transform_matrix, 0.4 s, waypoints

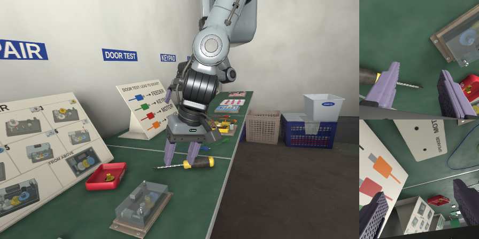R 292 49 160, 35 51 -79, -82 58 0, 94. L 302 574 86, 28 -21 -94, 93 32 20, 56. Base. Camera 308 1042 320, -3 -97 -25, -100 5 -7
right matrix: -0.455 -0.817 0.354 0.292 -0.642 0.576 0.506 0.049 -0.617 0.003 -0.787 0.160; gripper: 0.094
left matrix: -0.255 0.926 0.278 0.302 0.923 0.319 -0.214 0.574 -0.287 0.202 -0.936 0.086; gripper: 0.056
base: 0.000 0.000 0.000

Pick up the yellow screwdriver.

right matrix: -0.455 -0.817 0.354 0.291 -0.642 0.577 0.506 0.049 -0.617 0.003 -0.787 0.160
left matrix: -0.557 0.684 0.472 0.246 0.677 0.703 -0.220 0.537 -0.482 0.197 -0.854 0.086
base: 0.000 0.000 0.001
